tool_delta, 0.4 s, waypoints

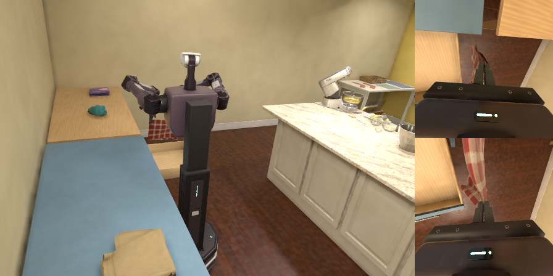R -183 896 2270, -13 94 31, -36 -34 87, 2. L -388 897 2184, -13 94 31, -36 -33 87, 2. Base. Camera 1846, 3 42 91, 100 -8 0

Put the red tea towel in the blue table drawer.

R499479546492500500498 L499479547492500500498
